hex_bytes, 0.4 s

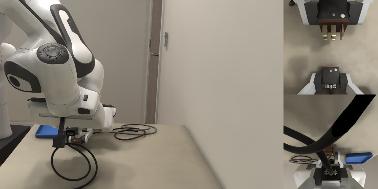R -186 320 896, 4 84 55, -100 0 7, 26. L -178 373 969, -5 73 -68, -100 0 8, 25. Camera 405, 1 22 97, 100 -5 0

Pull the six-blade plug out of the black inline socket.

8017FF7FF800800801FFF7997F9879800800800FFF
